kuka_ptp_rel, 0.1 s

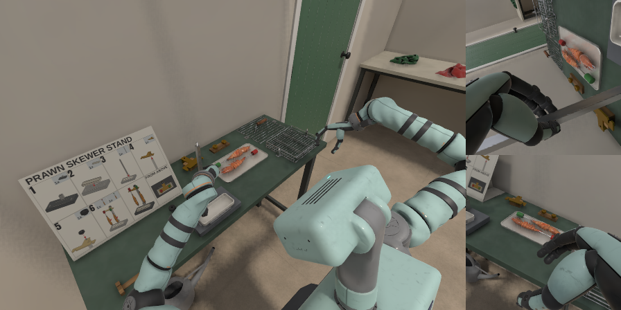R joints 94 133 -67 109 161 -73 25, 414 -415 219, -3 47 -88, 100 7 0, 50, tips 13 8 105, 20 71 105, 6 71 105. L joints 82 34 -33 106 63 -80 -11, 630 -17 183, 86 1 -51, -6 100 -8, 7, tips 13 -28 104, 21 -47 105, 6 -48 105. Torso joints 133. Base. Camera 110 266 727, 60 -49 -63, -64 -77 -2

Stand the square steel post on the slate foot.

R: GRIP(50.0)
L: PTP_REL {A1 -0.25, A2 -0.03, A3 -0.10, A4 0.16, A5 -0.27, A6 0.12, A7 0.04}
L: GRIP(0.0)
